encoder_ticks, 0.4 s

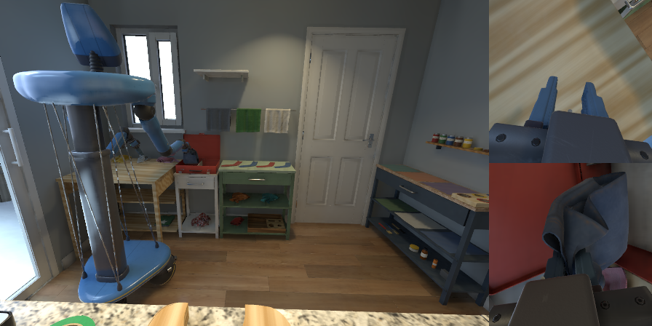R joints 2 32 66 0 -38 90, 814 -243 892, 86 -3 -51, -50 2 -86, 16. L joints -9 10 120 15 -106 -29, 521 88 921, 35 -30 -88, -70 -71 -4, 35. Torso joints 627. Base. Camera -1151 -858 1319, 96 3 -26, 3 -100 2
2072,2409,2795,2047,1619,3073,16,1942,2164,3417,2214,845,1718,35,627,0,0,2048

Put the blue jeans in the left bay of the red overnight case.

2071,2482,2589,2044,1724,3083,0,1942,2164,3418,2214,845,1718,35,627,0,0,2048
